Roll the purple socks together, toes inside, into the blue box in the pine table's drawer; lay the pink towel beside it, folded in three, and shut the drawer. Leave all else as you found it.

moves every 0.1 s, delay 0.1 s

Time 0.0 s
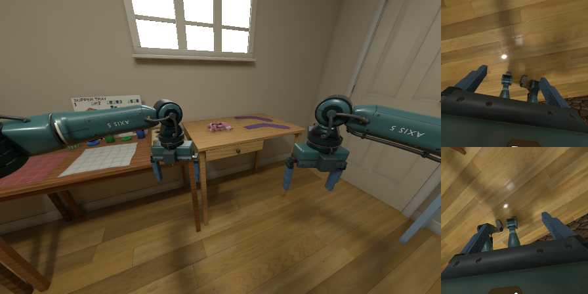C527 R562573328500600500600500497110e616530278 L466580344500600500600500498110e406527298 E501527

hold
R500498500 L500498500
R500492500e500492500 L500492500e500492500
R500483500e500483500 L500483500e500483500
R500476500e500477500 L500475500e500477500
R500472500e499476500 L500472500e501475500
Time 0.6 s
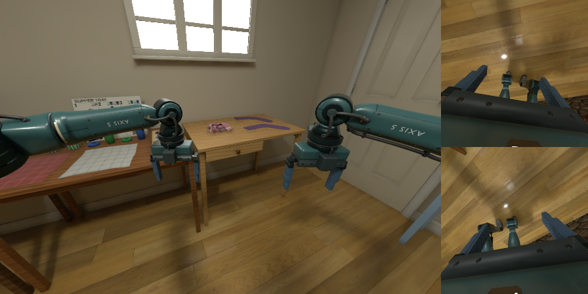C527 R562573328500600500600500497110e616529278 L466579344500600500600500498110e406525298 E501527

R500474500e499477500 L500475500e501477500
R500479500e500480500 L500480500e500480500
R500482500e500480500 L500481500e500481500
R500482500e500481500 L500481500e500481500
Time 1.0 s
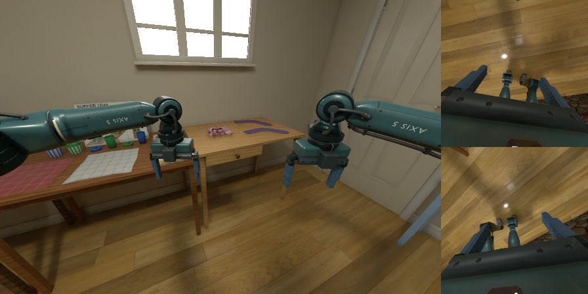C527 R562571328500600500600500497110e615528278 L466578344500600500600500498110e406525298 E501527

R500481500e500481500 L500481500e500481500
R500481500e500481500 L500482500e500481500
R500484500e501482500 L500485500e500482500
R500491500e501487500 L500491500e499487501
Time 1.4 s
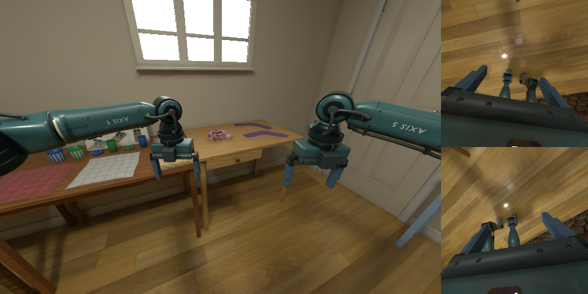C527 R562571328500600500600500497110e615529278 L466578344500600500600500498110e406526298 E501527

hold
hold
hold
hold
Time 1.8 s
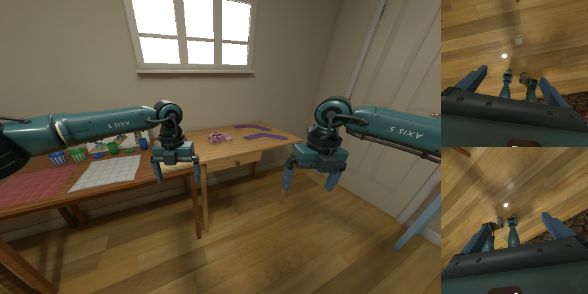C527 R562574328500600500600500497110e616531278 L466580344500600500600500498110e406527298 E501527

hold
E499511
E498534
E496557
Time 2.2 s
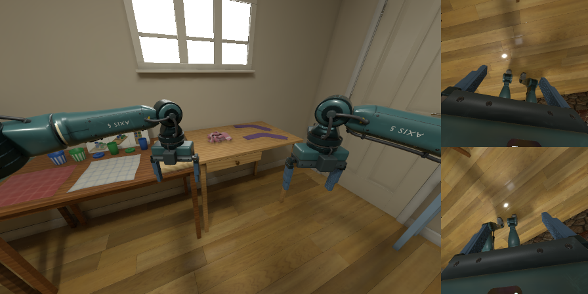C527 R562573329500600500600500497110e616530278 L466580344500600500600500498110e406527298 E501527

E496566
E496552
hold
hold
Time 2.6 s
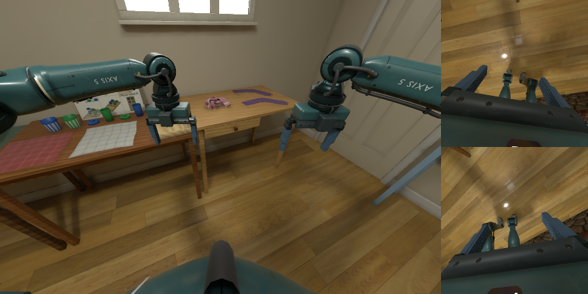C542 R560567332500600500600500499110e615524282 L464574345500600500600500500110e405521298 E500542

hold
hold
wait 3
B502499501
B506497502
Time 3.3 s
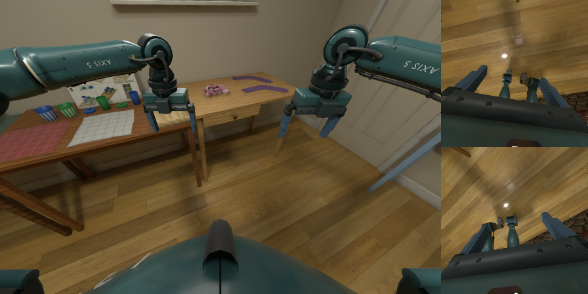C543 R560567332500600500600500499110e615524283 L464573345500600500600500500110e405521298 E500543

B511495503
B516493504
B522491506
B527488508
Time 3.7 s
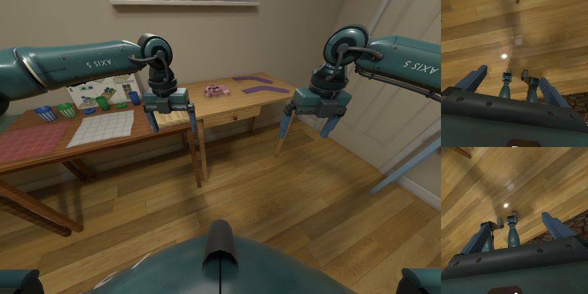C543 R560567332500600500600500499110e615524283 L464573345500600500600500500110e405521298 E500543

B532486510
B535484511
B540482512
B545480513
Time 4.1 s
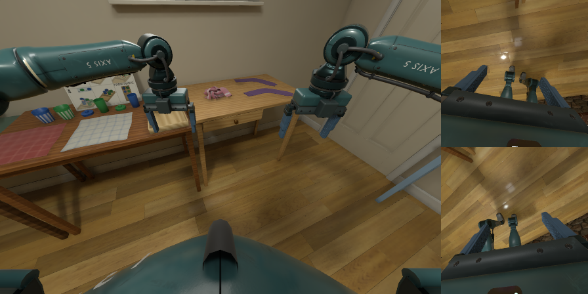C543 R560567332500600500600500499110e615524283 L464573345500600500600500500110e405521298 E500543

B549479514
B552478515
B555476516
B559474518
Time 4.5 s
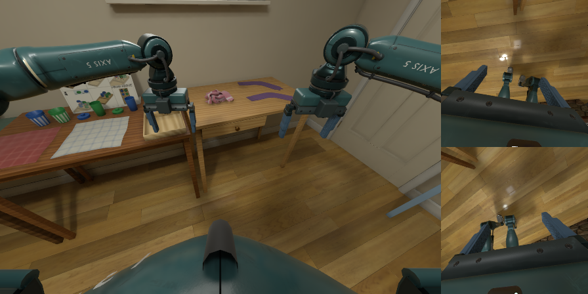C543 R560567332500600500600500499110e614524283 L464573345500600500600500500110e404521298 E500543

B562473519
B565473519
B568471519
B568471520
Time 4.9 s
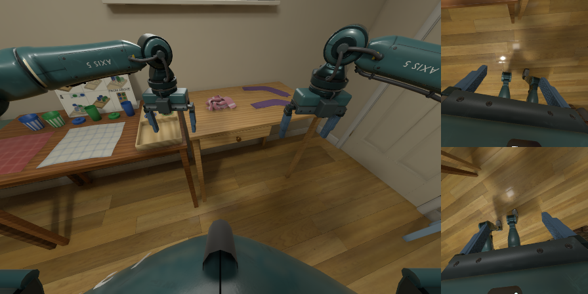C543 R560567332500600500600500499110e616524287 L464573345500600500600500500110e406521301 E500543

B570470521
B571470521
B572469521
B572469521
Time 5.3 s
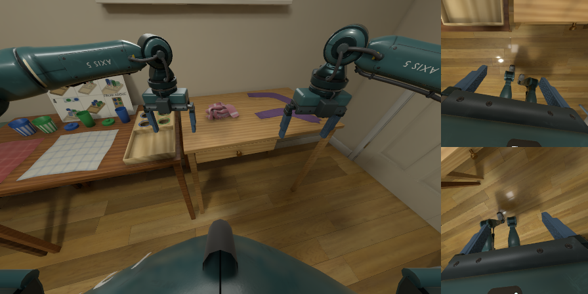C543 R560567332500600500600500499110e615524283 L464573345500600500600500500110e405521298 E500543

B572469521
B570470521
B570470521
B568471520
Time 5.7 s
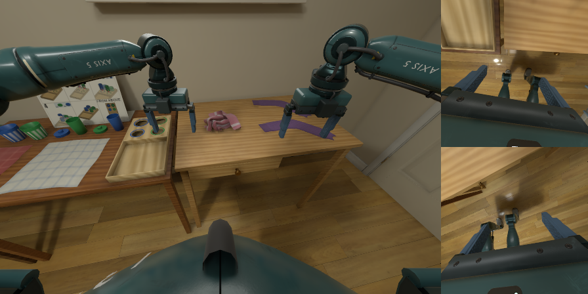C543 R560567332500600500600500499110e614524283 L464573345500600500600500500110e404521298 E500543

B567471520
B565472519
B563473518
B561474518
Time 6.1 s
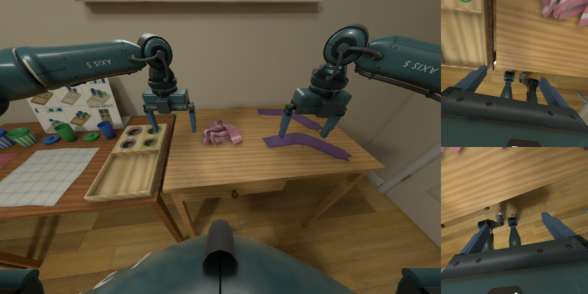C543 R560567332500600500600500499110e614524283 L464573345500600500600500500110e404521298 E500543

B557475517
B553477516
B549479515
B546480514
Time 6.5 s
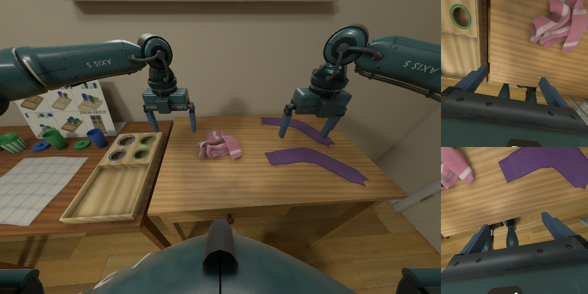C543 R560567332500600500600500499110e614524283 L464573345500600499600500500110e404521298 E500543

B542482512
B538483511
B533485509
B528487508
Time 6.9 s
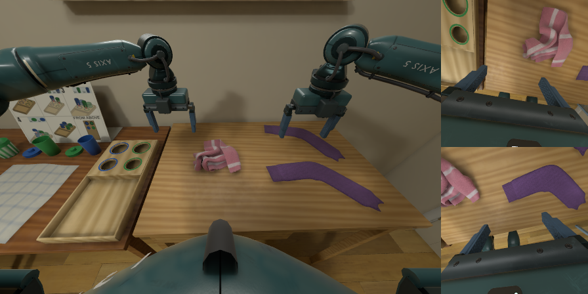C543 R560567332500600500600500499110e615524284 L464573345500600499600500500110e405521299 E500543

B523490507
B518492506
B513495504
B507497502
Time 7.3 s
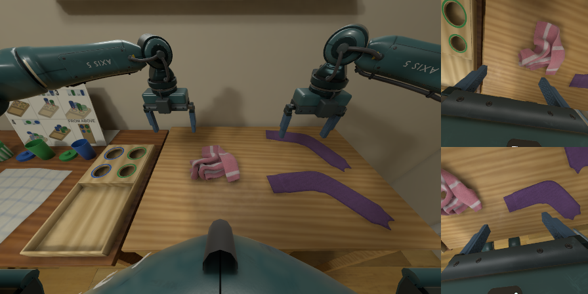C543 R560567332500600500600500499110e614524283 L464573345500600499600500500110e405521298 E500543

hold
hold
hold
hold
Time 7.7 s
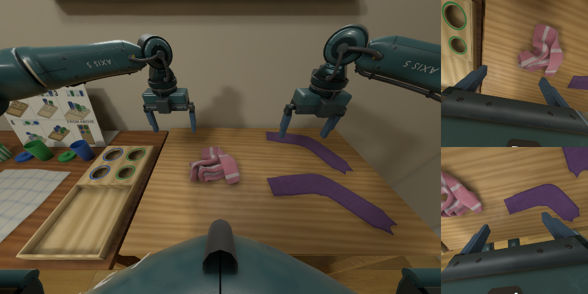C543 R560567332500600500600500499110e614524283 L464573345500600500600500500110e405521298 E500543

R498502500500504500500 L501501502500497500500
R494503500500509500500 L502502503500494500500
R489506500500516500500 L504505506500490500500
R486508500500523500500 L505507509500486500500
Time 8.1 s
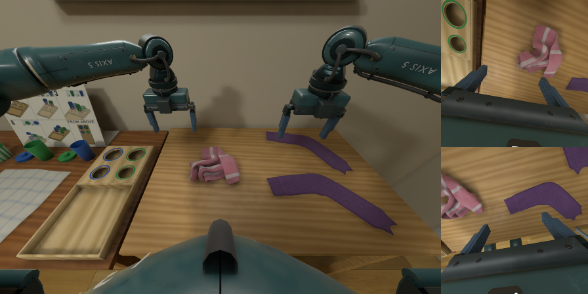C543 R559567332500600500600500493110e614524283 L464573346500600500600500504110e405521299 E500543

R483510499500528500500 L507508511500483499500
R480511499500531500484 L508508512500481499484
R479511499500532500500 L508509513500480499500
R481511499500533500468e490497509 L507509513501480500469
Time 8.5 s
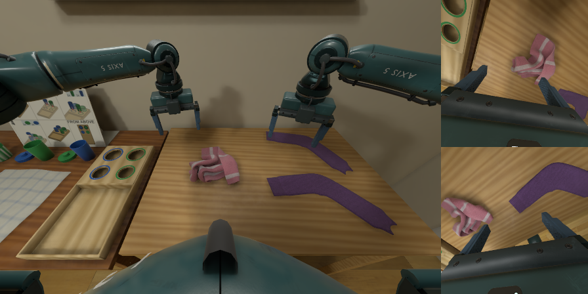C543 R552571332500600500590500457109e611524287 L467577350501600499596499527108e409522301 E500543

R481510499500533501500e490496508 L507508512501480500500
R481509499500533501469 L507507511501480499470
R481509499500533500500 L507508511500479499500
R482509499500533500470 L507508512500480500471
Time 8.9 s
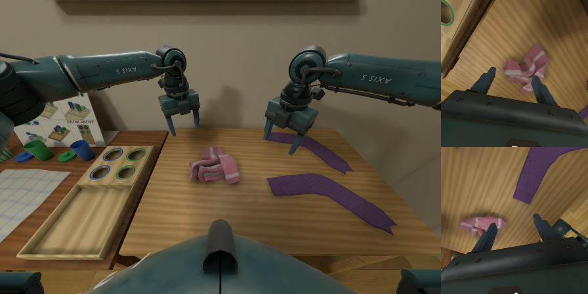C543 R544576332500600500560500420072e606523291 L470580355501600500584499554072e414523304 E500543

R482509499500533500500 L507508512501480500500
R482509499500532500500 L507507511501480499500
R481510500500532500500 L506508511501480499500
R481511500500533500500e487497508 L507509511500480500500
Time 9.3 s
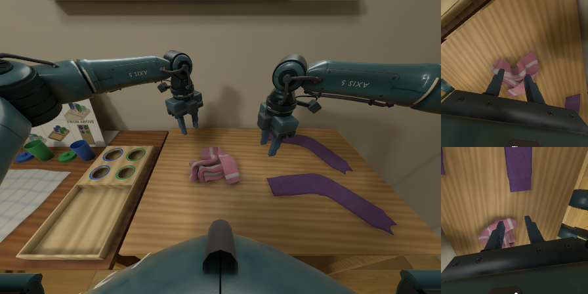C543 R536579331500600500518500402042e601523295 L473583360502600501565498576043e418525306 E500543

R481512500500534500500 L507511512500480500500
R482512499500533500500 L507511512501480499500
R481513499500533501500 L507511512501480499500
R481513499501533500500 L507511512501480500500
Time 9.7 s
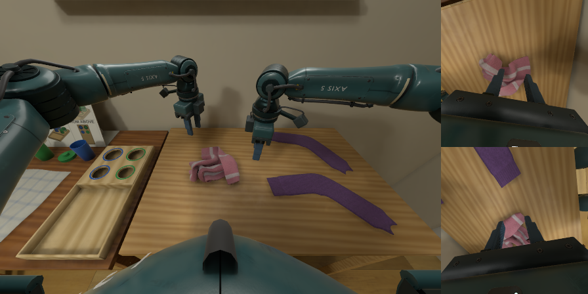C543 R528584331500600500471500404042e595523299 L476588364502600502540498592043e424527308 E500543

R481514499501533500500 L507513512501480500500
R481516499500532500500 L507515512501480500500
R478522500500531501500 L508520514501481500500
R475528499500530500500e477508511 L509526515500482500500
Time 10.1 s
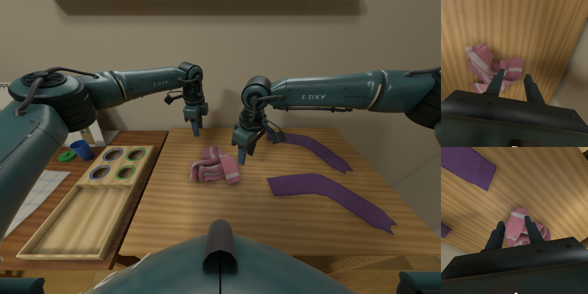C543 R520590331500600500431500428042e588524302 L479593369501600503512497599043e430530309 E500543

R474533499500527500500e475510511 L509530516500484500500
R476532499500523500500 L509529515501486500500
R482526499500517500500 L507524511501490500500
R488517499500511501500 L505516508501493500500
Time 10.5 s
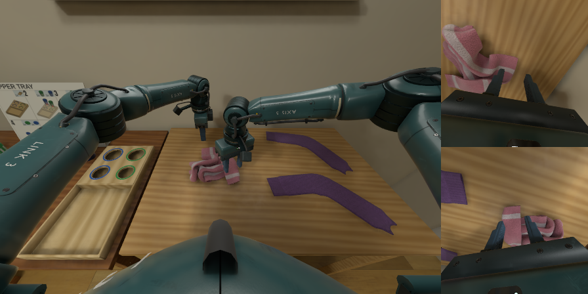C543 R510603331500600500408500460042e578529307 L482605375500600503488497599043e442538311 E500543

R494508500501505501500 L502507504
R498503500501502500500
hold
hold
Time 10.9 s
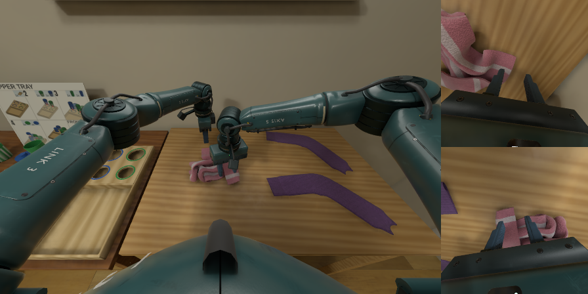C543 R507608331500600500405500470042e575531308 L484609377500600504482496598043e447542311 E500543

R500505500500501500500 L500505500500501500500
R500513501500502500500 L500512500499503500500
R501523501499503500500 L500521499499506500500
R501529502500504500500 L500526499499507500500
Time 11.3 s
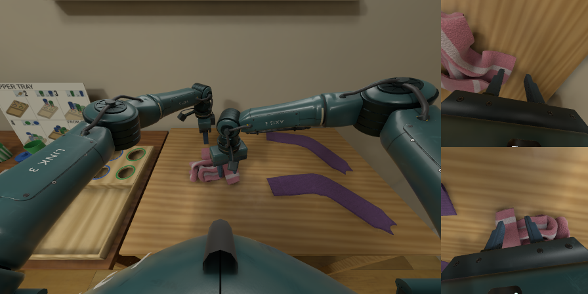C543 R507610331500600500404500471042e574533308 L483611377500600503484497599043e447543311 E500543

R500528501500503500500 L499525500499506500500
R500523500500502500500 L500522500499504500500
R500516500 L501515500500502500500
R500509500 L500509500
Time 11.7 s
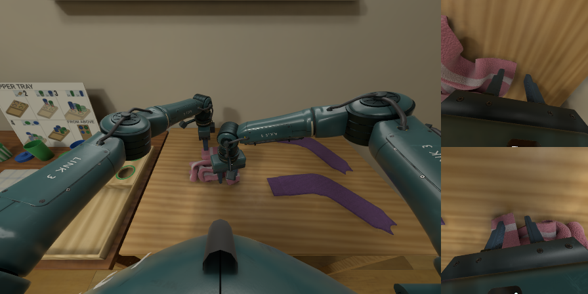C543 R507621331500600500403500475042e573539309 L483621377500600502492498600043e452550310 E500543

R500504500
hold
R500504500500500501500
hold
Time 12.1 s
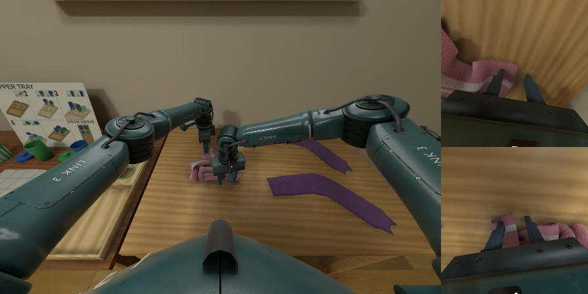C543 R507623332501600500403501476043e572540309 L483624377500600502493498600043e452551309 E500543

hold
L500503501
L500505501
hold
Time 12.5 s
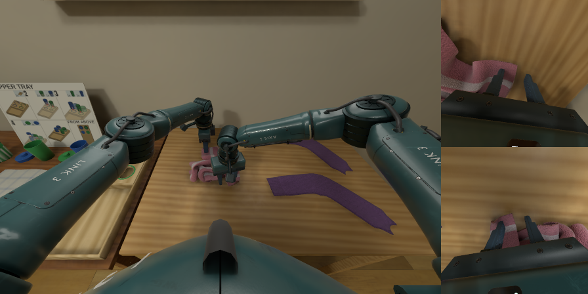C543 R507623332501600501403501476043e572540309 L483624377500600502492498600043e453551309 E500543

L500502500
hold
hold
R500504500499500501484 L500502500500500500485
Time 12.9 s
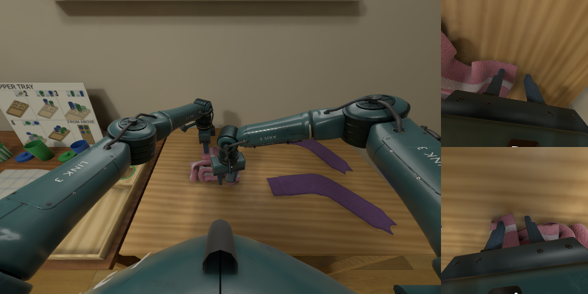C543 R507623332501600501403501476043e572540309 L483624377500600502493498600043e453552309 E500543

hold
hold
hold
R499504499499500501482 L500502501500500500482
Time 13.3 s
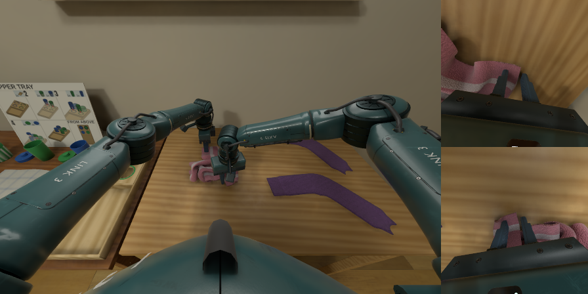C543 R507623332501600501403501476027e572540309 L483624377500600502493498600028e453552309 E500543

hold
hold
L499502501500500500497
hold
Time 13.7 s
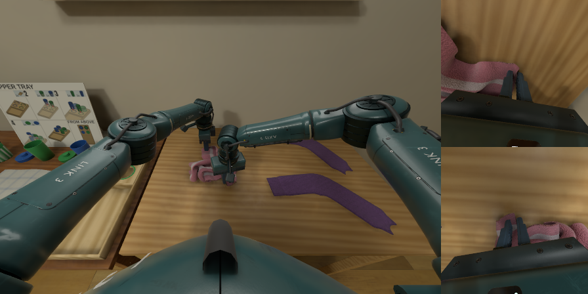C543 R507623332500600501403500476012e572540309 L484624377500600502493498600010e453552309 E500543

R500504499499500500497 L500502500500500500504
R500504499499500500494 L500501500500500500495
R501504500500499500495
R501503500
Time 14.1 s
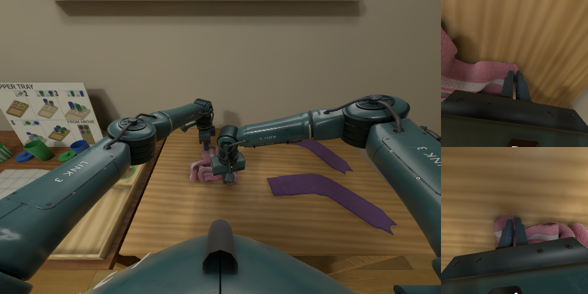C543 R507623331500600500403500476006e572540309 L484624377500600502493498600004e453552309 E500543

hold
hold
R501503500499500500490
hold
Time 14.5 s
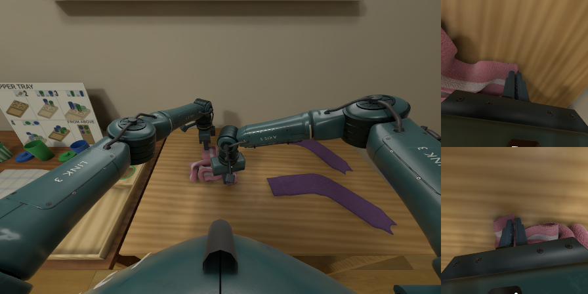C543 R507623331500600501403500475006e573540309 L484624377500600502493498600003e453552309 E500543

hold
hold
R501501501 L500498501
R501497501 L500493500
R501489501 L499485500
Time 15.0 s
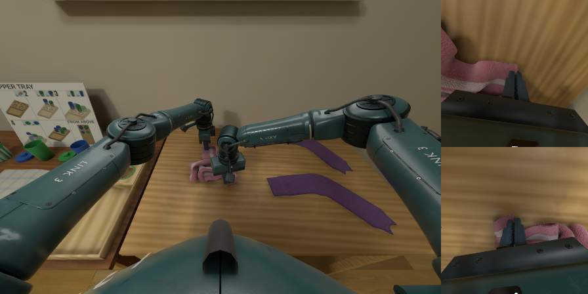C543 R507622331500600500403500475004e573540309 L483624377500600502493498600003e453552309 E500543

R501481501500498500500 L499477499
R503471502500495500500 L498469496
R505464504500491500500 L497463493500501500500
R507458506500487500500 L494458490
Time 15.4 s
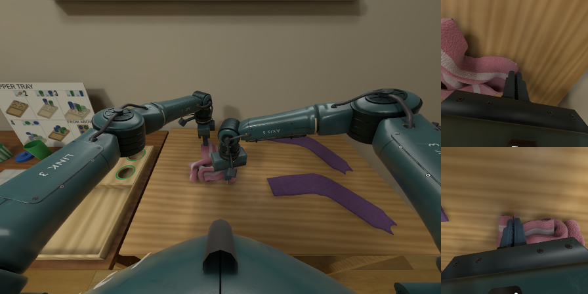C543 R508615332500600500404500472003e574536309 L483615376500600502493498600003e447545310 E500543

R508456507500484500500 L493455488499501500500e475469499
R510454509500480500500 L492453486499501500500e476467497
R512454510500477499500 L491454483499502500500
R513455511500474499500 L490455482499502500500
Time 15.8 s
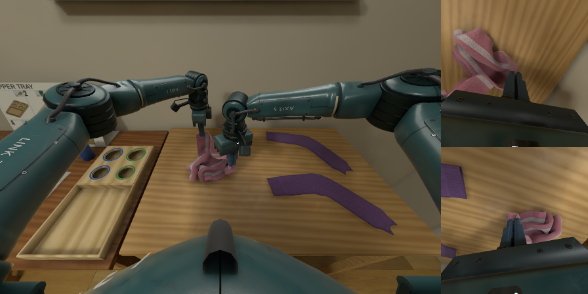C543 R511597335500600500413500451003e579527306 L480597372500600502494498600003e436533310 E500543

R513455512500471500500 L489455481
R514456513500469500500 L488456479498502500500
R515457513500468500500 L488457478
R515458514500468499500e503484494 L488458479499502500500
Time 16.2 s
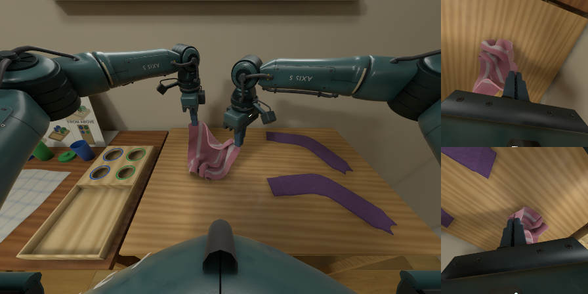C543 R517576340500600500443500418003e583519303 L475576363500600501497499600003e423519306 E500543

R515457514500469500500e500484495 L488458480499502500500
R514457513500472500500 L488457480499502500500
R513457512500477500500 L489456481
R511460510500483499500 L491459483
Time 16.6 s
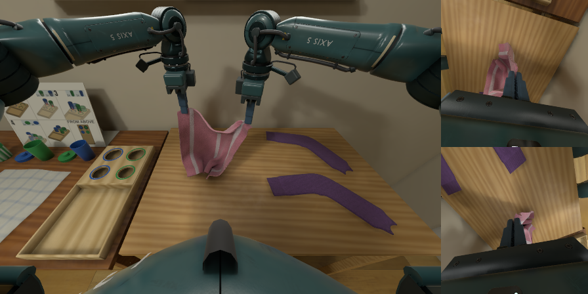C543 R523560345499600500477500403003e583514302 L471560356501600500499500600003e418513302 E500543

R510463509500487499500 L492464486499501500500e495481489
R507474506500491500500 L495474490
R505482505500494500500 L497482494
R502492502 L498491497
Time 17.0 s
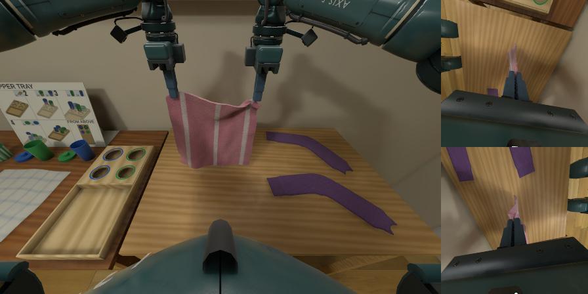C543 R527545348500600500497500400003e581509300 L468545350501600500500500600003e415506298 E500543

R500497501 L499497499
R500500500
hold
hold
